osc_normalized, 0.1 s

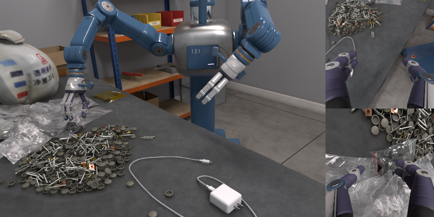R 594 -496 50, 35 -3 -94, 91 -21 34, 70, tips 0 -44 145, 12 43 147, -12 43 147. L 665 6 159, -7 -66 -74, -97 23 -11, 105, tips 0 62 145, 12 -60 147, -12 -60 147. Camera 1449 -13 450, -91 -15 -40, -13 99 -7

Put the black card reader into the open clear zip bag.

[-0.023, 0.009, 0.028, 0.000, 0.000, 0.000, -0.12, 0.000, 0.000, 0.000, 0.000, 0.000, 0.000, 0.000, 0.000, 0.000, 0.000, 0.000, 0.000, 0.000, 0.000, 0.000, -0.66, 0.000, 0.000, 0.000, 0.000, 0.000, 0.000, 0.000, 0.000, 0.000]
